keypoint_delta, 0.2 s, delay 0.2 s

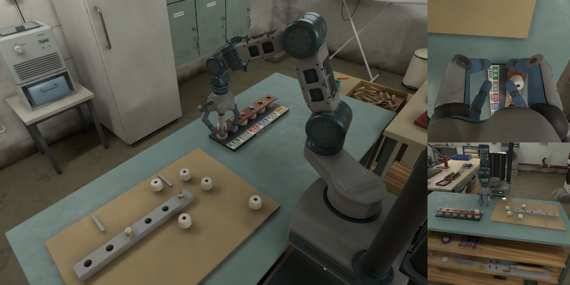R 2 649 877, 0 100 1, -2 -1 100, 50, tips 0 -35 157, 34 0 157, 0 35 157, -35 0 157. Base. Camera 771, -3 64 77, 100 4 0

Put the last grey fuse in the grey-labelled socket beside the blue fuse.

R441500388500499503500500494t500500500i500500500m500500500r500500500 B500500500
